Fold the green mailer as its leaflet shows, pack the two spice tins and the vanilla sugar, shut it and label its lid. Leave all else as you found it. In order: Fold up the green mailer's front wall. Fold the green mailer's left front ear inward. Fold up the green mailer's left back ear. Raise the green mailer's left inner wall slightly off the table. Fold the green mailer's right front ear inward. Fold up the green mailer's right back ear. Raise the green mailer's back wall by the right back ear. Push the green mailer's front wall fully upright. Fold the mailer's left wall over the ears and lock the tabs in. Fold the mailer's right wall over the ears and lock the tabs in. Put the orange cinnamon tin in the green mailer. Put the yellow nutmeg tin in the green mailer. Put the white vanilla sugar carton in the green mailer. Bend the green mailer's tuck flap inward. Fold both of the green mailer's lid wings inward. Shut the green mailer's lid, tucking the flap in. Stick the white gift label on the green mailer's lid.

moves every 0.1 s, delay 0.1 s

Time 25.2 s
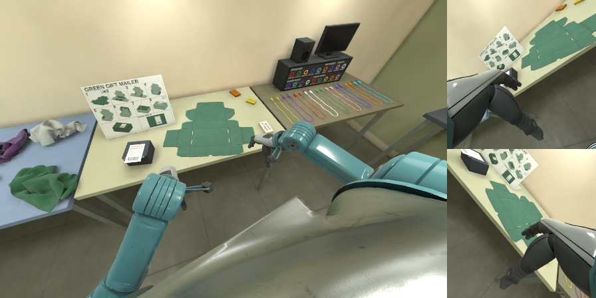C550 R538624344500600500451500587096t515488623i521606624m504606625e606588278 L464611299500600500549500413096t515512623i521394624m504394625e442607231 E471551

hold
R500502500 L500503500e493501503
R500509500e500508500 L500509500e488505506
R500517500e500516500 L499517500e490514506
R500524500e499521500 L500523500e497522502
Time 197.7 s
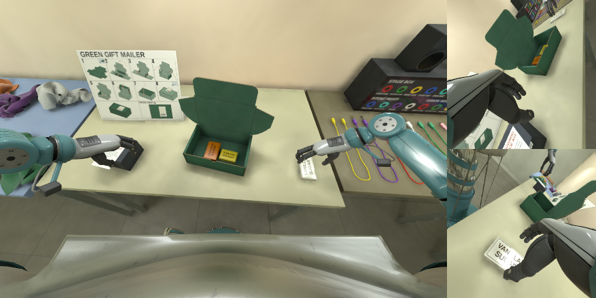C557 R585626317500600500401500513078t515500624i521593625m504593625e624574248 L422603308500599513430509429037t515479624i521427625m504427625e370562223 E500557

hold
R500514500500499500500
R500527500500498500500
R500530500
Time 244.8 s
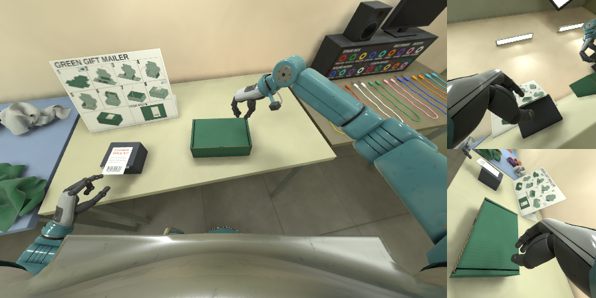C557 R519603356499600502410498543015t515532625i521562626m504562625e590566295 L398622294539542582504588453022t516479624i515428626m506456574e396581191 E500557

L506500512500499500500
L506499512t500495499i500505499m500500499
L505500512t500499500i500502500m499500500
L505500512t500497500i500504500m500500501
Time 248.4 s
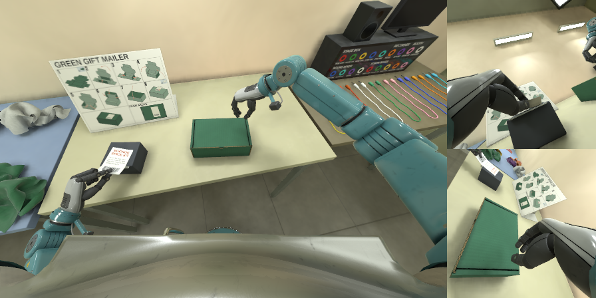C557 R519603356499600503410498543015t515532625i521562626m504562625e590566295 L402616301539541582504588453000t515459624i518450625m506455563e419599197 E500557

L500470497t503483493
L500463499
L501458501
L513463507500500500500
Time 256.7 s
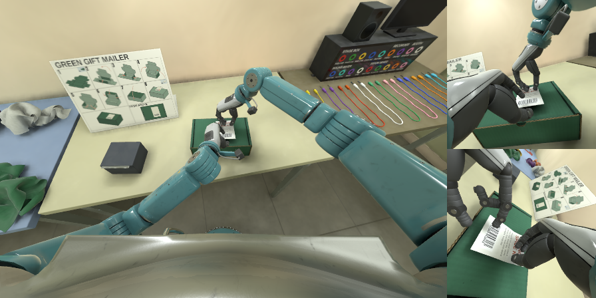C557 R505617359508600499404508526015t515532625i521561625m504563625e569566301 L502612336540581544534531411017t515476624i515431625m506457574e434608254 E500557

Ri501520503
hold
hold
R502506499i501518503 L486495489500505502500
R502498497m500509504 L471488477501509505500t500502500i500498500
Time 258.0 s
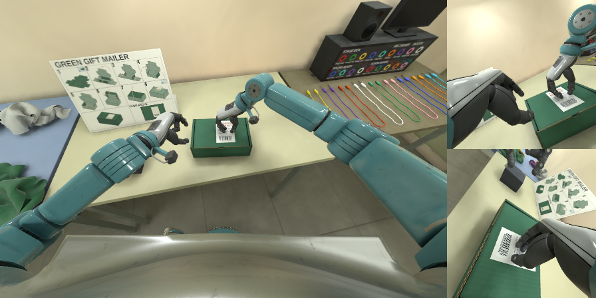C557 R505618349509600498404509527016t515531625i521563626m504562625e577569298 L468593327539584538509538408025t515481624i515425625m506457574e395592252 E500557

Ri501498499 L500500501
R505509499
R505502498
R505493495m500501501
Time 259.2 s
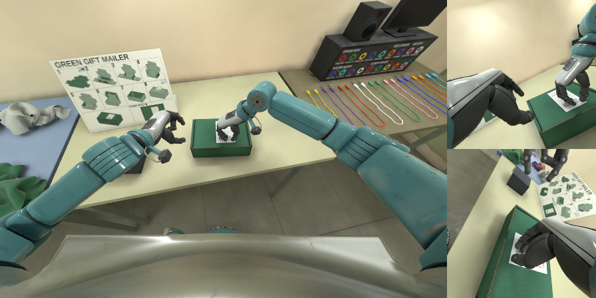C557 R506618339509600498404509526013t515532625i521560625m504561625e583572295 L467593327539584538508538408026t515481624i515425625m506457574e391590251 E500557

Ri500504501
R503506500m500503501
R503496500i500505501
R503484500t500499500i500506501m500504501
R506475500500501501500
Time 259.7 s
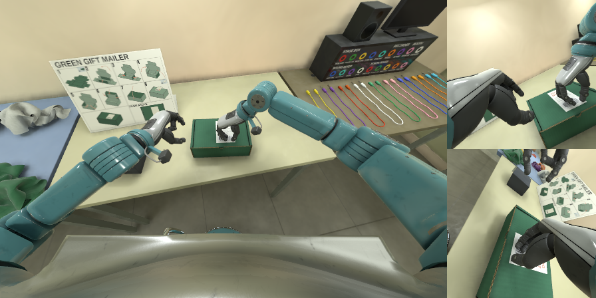C557 R506618339510599497404510526015t515532625i521562625m504562625e583572295 L467593327539584538508538408026t515481624i515425625m506457574e391590251 E500557

R511474498501503502500t500497500m500502500
R518479497503506505500
R524483496505509507500t500497500m500501500e534497485
R528486495505510508500t500496500i500502500m500503500
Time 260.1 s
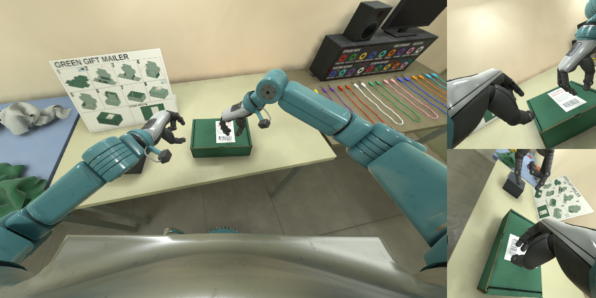C557 R511608338506600499405506531021t515529625i521565626m504565625e589569294 L467593327539584538508538408026t515481624i515425625m506457574e391589251 E500557

R530485495505510508500t500498500m500502500
R530485495505510508500t500496500i500504500m500504500
R530486494505510508500t500499500i500502500m500502500
R529486494505510508500t500495500i500505500m500505500
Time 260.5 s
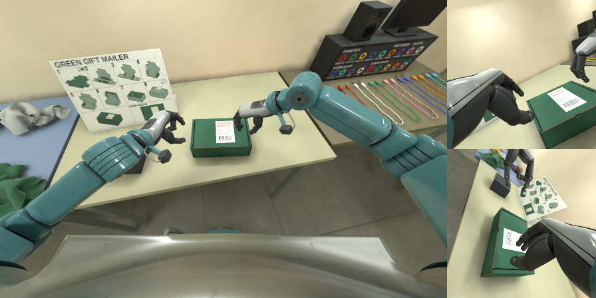C557 R522602336495600507411492544027t515526625i521568626m504568625e605568284 L467593327539584538508538408026t515481624i515425625m506457574e391589251 E500557

R529486495505510508500t500498500i500501500m500502500
R529486495505510508500t500494500i500505500m500505500
R528486495505510507500m500504500
R518491497503506505500
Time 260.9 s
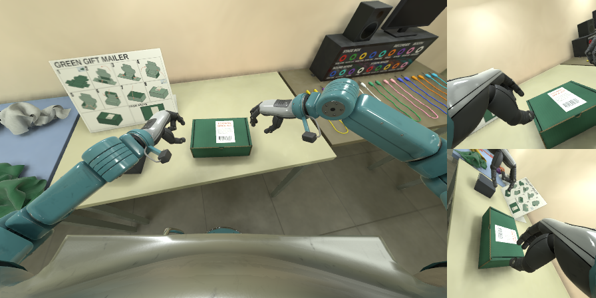C557 R534595334485598516420479556035t515522625i521571626m504572625e618566272 L467593327539584538508538408026t515481624i515425625m506457574e391589251 E500557

R506497499501502502500
hold
hold
hold
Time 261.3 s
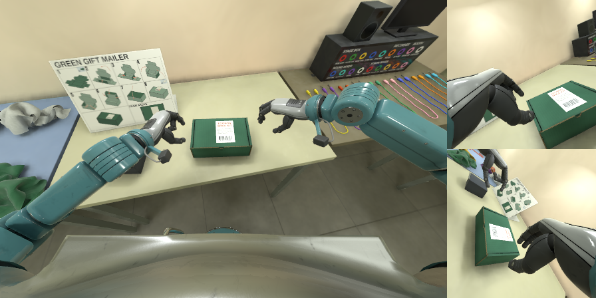C557 R538593334482596520424474559041t515519625i521575626m504575626e622564267 L467593327539584538508538408026t515481624i515425625m506457574e391589251 E500557

hold
hold
L500500499
L501499498
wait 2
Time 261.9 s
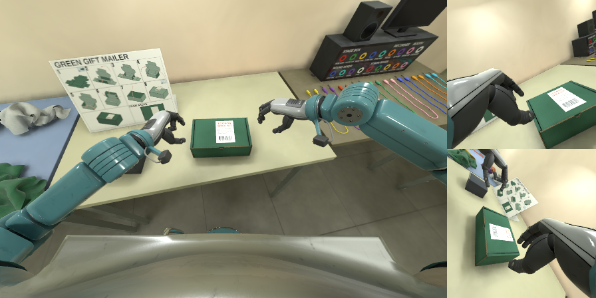C557 R538593334482596520424474559041t515519625i521575626m504575626e622564267 L467593326539584538508538408026t515481624i515425625m506457574e391590251 E500557

hold
hold
hold
hold
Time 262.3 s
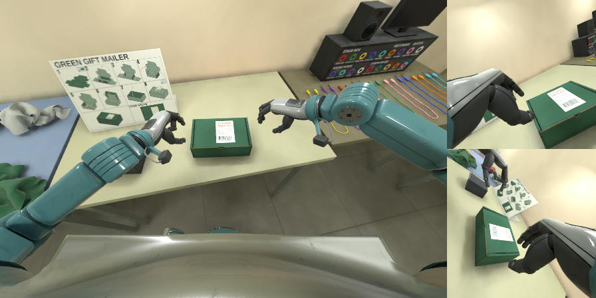C557 R538593334482596520424474559041t515519625i521575626m504575626e622564267 L467593326539584538508538408026t515481624i515425625m506457574e391590251 E500557

hold
hold
hold
hold
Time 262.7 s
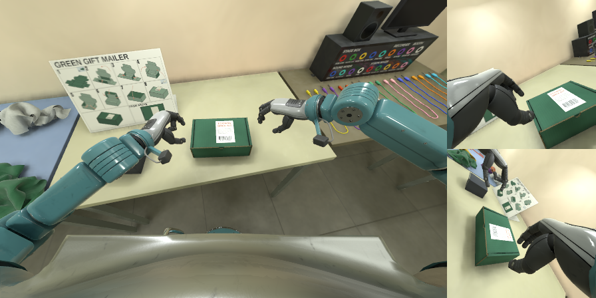C557 R538593334482596520424474559041t515519625i521575626m504575626e622564267 L467593326539584538508538408026t515481624i515425625m506457574e391590251 E500557

done
